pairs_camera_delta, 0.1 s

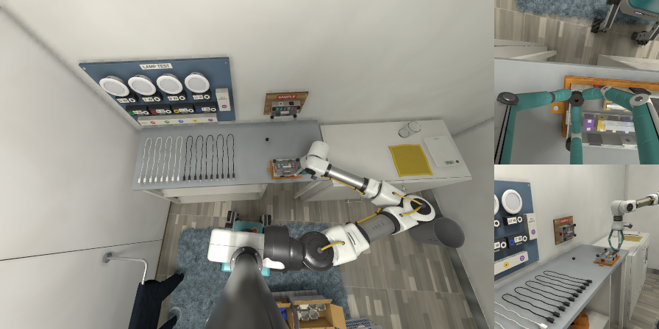R 309 45 1034, 0 34 94, -93 -36 13, 15, tips 0 -14 198, 12 8 199, -12 7 199. Base. Camera 1043, 0 -34 -94

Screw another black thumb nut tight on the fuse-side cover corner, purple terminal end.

position x=+0 y=+0 z=-1 rotation rx=+0.0 ry=+0.1 rz=+0.5 grip=-1 thumb thumb_x=+0 thumb_y=+19 thumb_z=-7 index index_x=-26 index_y=-16 index_z=-13 middle middle_x=+28 middle_y=-15 middle_z=-13
